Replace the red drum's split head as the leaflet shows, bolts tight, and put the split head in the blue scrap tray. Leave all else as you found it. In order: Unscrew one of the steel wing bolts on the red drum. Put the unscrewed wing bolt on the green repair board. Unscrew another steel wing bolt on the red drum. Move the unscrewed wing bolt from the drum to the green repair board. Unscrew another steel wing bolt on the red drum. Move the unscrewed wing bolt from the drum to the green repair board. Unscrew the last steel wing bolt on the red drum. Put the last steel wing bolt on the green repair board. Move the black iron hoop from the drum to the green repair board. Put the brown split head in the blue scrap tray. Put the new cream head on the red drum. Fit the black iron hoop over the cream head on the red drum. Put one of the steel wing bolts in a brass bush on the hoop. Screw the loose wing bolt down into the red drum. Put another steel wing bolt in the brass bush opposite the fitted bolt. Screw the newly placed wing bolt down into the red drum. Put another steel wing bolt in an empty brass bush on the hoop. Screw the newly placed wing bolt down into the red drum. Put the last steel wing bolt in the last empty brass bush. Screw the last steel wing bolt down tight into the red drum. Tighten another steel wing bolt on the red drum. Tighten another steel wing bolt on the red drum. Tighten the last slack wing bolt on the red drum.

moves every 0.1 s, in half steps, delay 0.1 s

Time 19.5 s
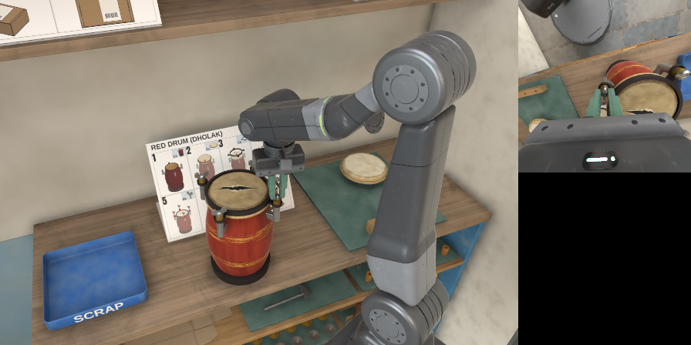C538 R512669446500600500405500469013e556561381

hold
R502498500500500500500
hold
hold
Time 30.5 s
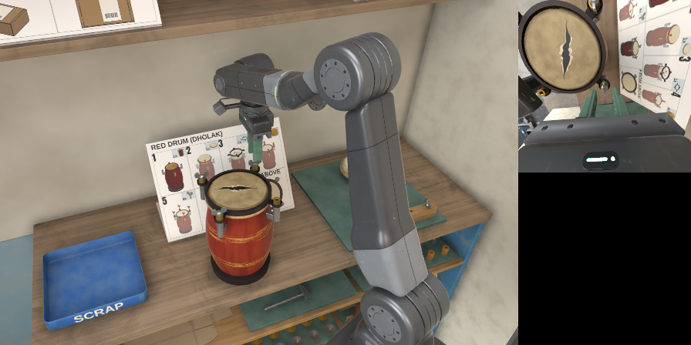C538 R498664480500600500464500593028e539570404

R500514498
R501524496
R501526496
R503522496
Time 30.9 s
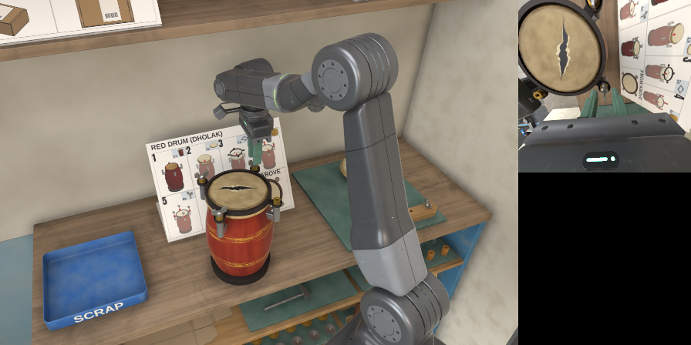C538 R498668479500600500464500593025e538570405

R502514498
R500506500500500500475
R500500498
hold
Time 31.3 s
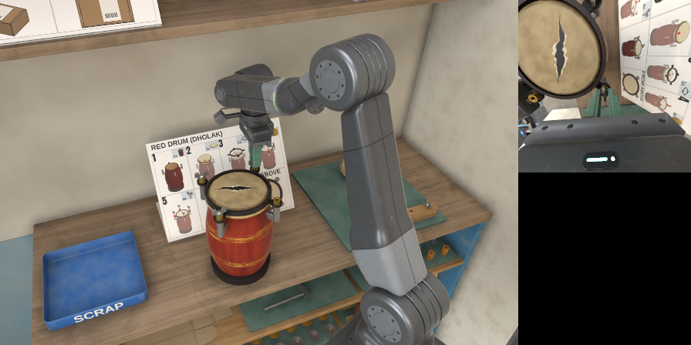C538 R499670480500600500464500593012e537571406

hold
R500500498500492500500
R500500498500454500500
R500500498500412500500
R500500498500392500500
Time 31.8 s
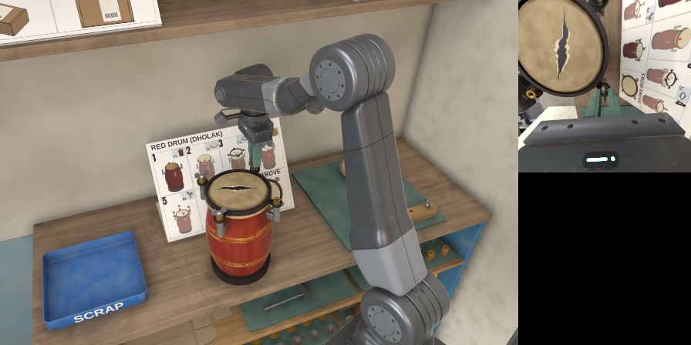C538 R499670480500600500443500582012e537571406

R500500498500390500500
R500500498500390500500
R500500498500388500500
R500500498500388502500
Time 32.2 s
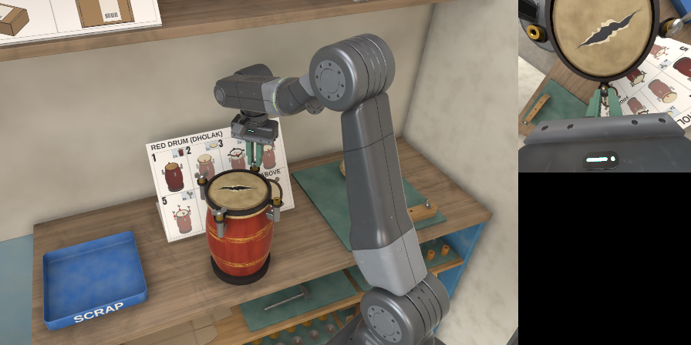C538 R498670480500600500401500514012e537571406

R500500498500396502530
R500500498500436500500
R502500498500478500500
hold
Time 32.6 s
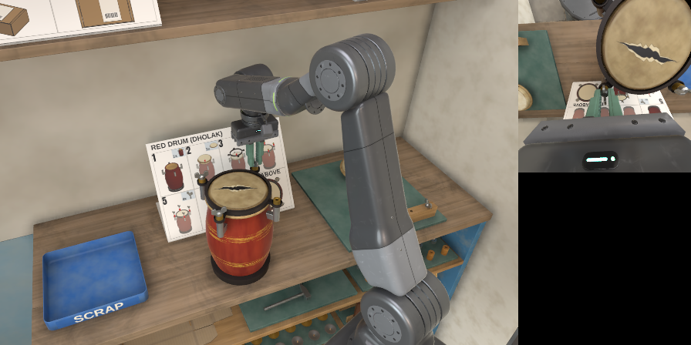C538 R498671480500600500411500455025e537571406

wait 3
R500498498
hold
hold
R482498511
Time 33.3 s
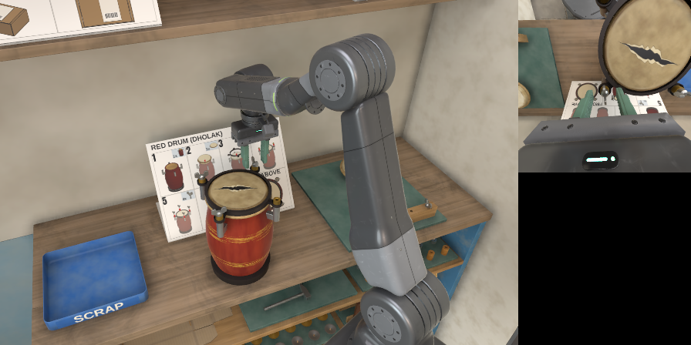C538 R498671480500600500411500455042e538571406

R465496522
R464498517500508500500
R471498504500516500500
R468496485500518500500
